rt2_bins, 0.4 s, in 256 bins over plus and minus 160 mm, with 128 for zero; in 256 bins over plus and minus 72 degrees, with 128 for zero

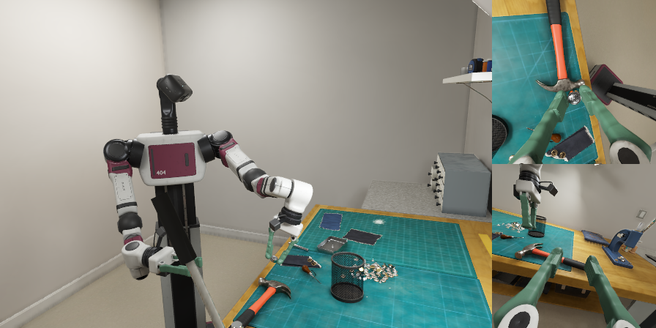R 589 26 124, 61 79 -1, 79 -61 0, 39. L 579 275 111, -4 -36 -93, -56 -76 32, 21. Camera 1490 -12 600, -95 22 -21, 23 97 -4

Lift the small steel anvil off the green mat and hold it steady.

0 128 128 128 128 128 128 157 147 61 140 136 120 127 254
